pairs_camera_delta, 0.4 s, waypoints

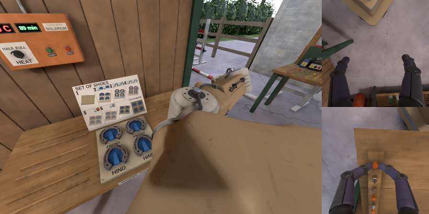R 341 95 808, -1 77 63, -89 29 -36, 11, tips 0 -15 146, 0 13 146. L -362 602 82, 0 78 63, 41 57 -71, 126, tips 0 74 147, 0 -73 147. Base. Head -75 39. Camera 618, 0 -78 -63

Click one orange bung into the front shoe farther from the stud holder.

R: position x=-17 y=-26 z=-27 rotation rx=-0.3 ry=-0.5 rz=-0.5 grip=-11 thumb thumb_x=+0 thumb_y=+3 thumb_z=-1 index index_x=+0 index_y=-5 index_z=-2 | L: position x=+0 y=+0 z=+0 thumb thumb_x=+0 thumb_y=+0 thumb_z=+0 index index_x=+0 index_y=+0 index_z=+0 | head pan=+0.1 tilt=+0.1
